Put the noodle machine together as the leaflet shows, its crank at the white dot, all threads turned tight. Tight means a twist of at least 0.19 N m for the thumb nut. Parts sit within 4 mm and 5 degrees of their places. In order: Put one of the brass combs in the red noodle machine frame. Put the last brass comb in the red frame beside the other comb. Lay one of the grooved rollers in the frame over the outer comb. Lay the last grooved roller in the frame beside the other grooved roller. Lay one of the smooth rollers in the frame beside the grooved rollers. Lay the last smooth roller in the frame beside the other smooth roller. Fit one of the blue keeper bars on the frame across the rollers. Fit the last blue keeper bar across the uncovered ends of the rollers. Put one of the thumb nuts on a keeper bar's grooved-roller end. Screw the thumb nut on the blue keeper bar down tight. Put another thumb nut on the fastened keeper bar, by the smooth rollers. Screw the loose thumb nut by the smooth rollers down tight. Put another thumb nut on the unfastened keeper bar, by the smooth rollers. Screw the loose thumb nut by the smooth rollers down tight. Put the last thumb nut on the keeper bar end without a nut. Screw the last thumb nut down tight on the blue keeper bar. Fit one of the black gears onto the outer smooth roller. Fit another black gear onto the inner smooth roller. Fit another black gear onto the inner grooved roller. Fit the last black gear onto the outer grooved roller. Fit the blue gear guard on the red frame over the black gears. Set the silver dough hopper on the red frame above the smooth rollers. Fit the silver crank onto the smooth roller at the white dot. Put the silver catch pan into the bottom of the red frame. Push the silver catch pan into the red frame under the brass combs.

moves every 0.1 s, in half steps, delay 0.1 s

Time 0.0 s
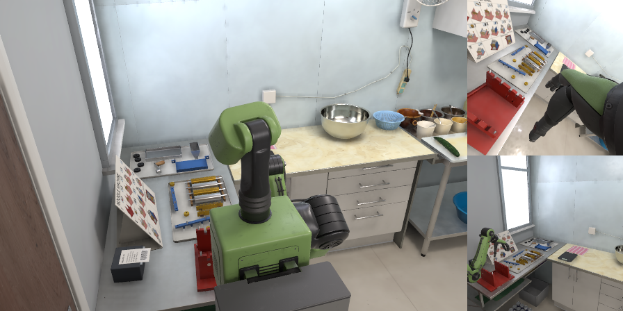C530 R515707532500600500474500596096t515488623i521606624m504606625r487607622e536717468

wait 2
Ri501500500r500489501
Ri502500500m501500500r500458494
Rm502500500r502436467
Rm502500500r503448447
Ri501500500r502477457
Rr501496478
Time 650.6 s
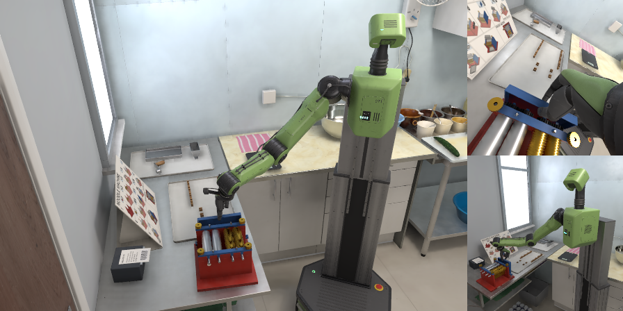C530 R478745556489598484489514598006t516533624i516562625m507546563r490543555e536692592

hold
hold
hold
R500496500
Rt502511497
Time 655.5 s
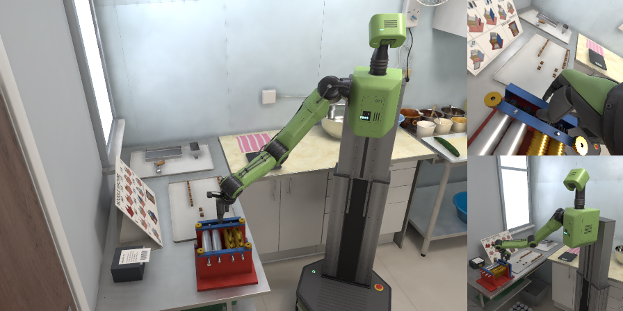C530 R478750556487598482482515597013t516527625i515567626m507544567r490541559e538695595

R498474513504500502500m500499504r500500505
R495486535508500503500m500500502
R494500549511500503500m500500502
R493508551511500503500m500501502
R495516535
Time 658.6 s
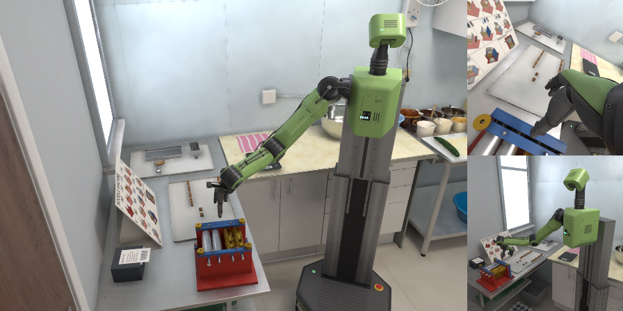C530 R477741564484598489482508598096t515489623i523604625m506597626r490540566e535695601

Rm500507500
hold
R494498500497496503500t500506501i500490501m500492500
R476492495492486512500t500512501i500484501m500488500
R454486491486476524500t500514501i500486501m500488500
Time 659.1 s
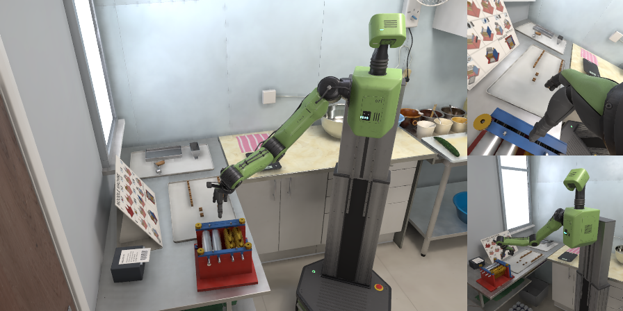C530 R475740564483598488479509597095t515491624i524600625m506601625r490540566e535695603

R435478489482462536500t500513500i500490500m500488500
R427470486480450543500t500506500m500495500
R430464483483442546500t500506500m500495500
R437460482487438545500t500504500m500499500
R448456483491434544500t500501500
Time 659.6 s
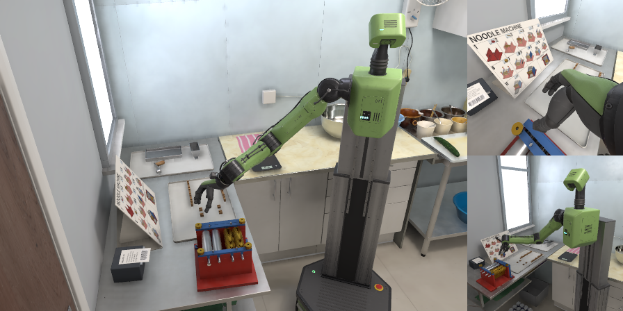C530 R457733559462584461438508578067t515506624i524586625m506588625r490540566e531694623

R458450487496432542500t500503500i500498500m500498500
R469446490501432540500t500501500i500499500
R476442492507432537500
R482438492513430534500t500499500
R488434492517430533500
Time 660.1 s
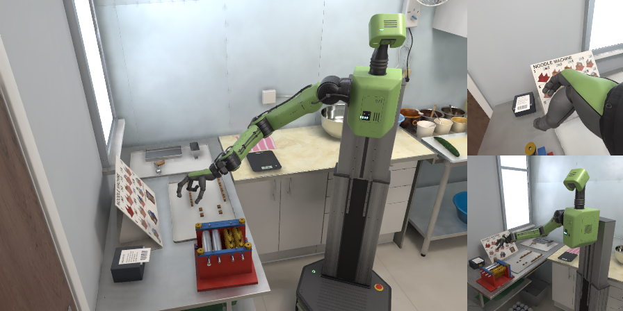C530 R448718555466571438406478526062t515508624i524585625m506586625r490540566e523678644

R493432493523432530500
R496432493529434528500
R502432490534434528500
R503432486539436527500
R505434482543438523500
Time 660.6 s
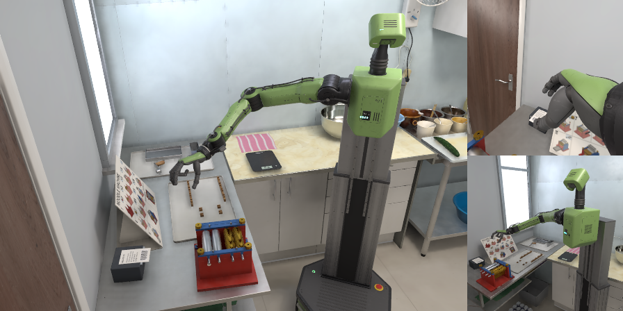C530 R447701553484580442421455459063t515508624i524585625m506586625r490540566e513645646

R508434476546440520500
R510434469549442520500
R511436462549444520500
R514438457549448517500
R513444455546454514500
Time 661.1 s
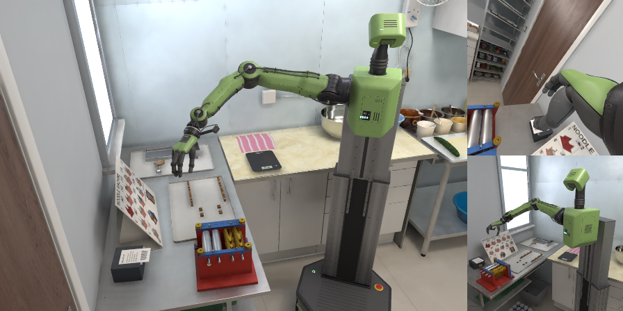C530 R449684547490596476465474410063t515508624i524585625m506586625r490540566e512615621

R513456461536464513500
R511470471525476509500
R506484486513488505500
hold
hold
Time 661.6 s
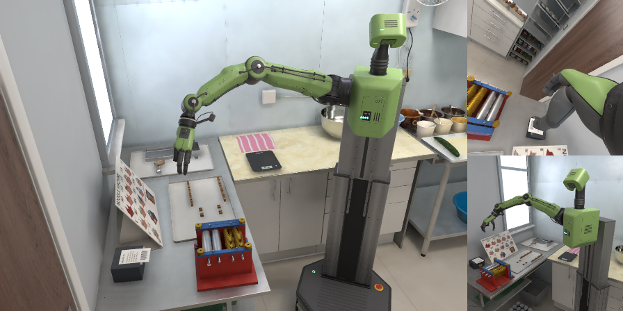C530 R452675540485599497490496401063t515508624i524585625m506586625r490540566e515610606

hold
hold
R501500499
B500500497
B500500489
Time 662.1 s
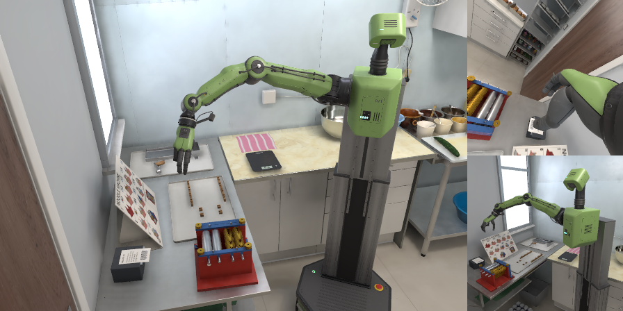C530 R452676540485599497490495401063t515508624i524585625m506586625r490540566e515610607

B500500479
R498500504 B500500469
B500500460
B500500451
R500498503 B500500444
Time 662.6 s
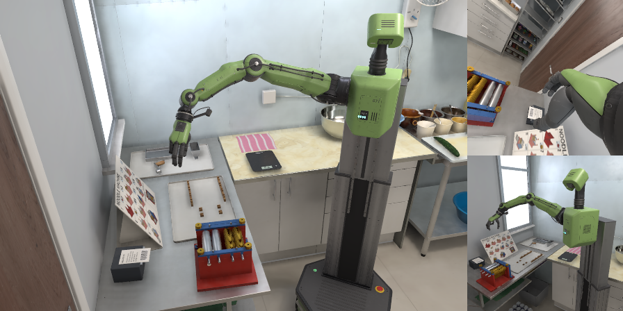C530 R444676561485599499479496402063t515508624i524585625m506586625r490540566e514610622

B500500438
B500500432
R501500501 B501500427
B501500422
R501500501 B501500420
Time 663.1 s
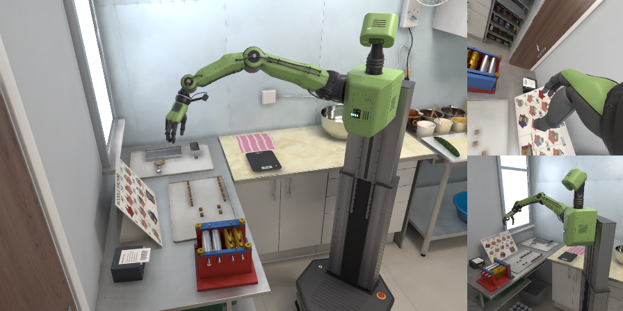C530 R434676613485599502456495411063t515508624i524585625m506586625r490540566e518610655

B500500418
R501498501 B500500419
B500500420
B501500422
B501500425
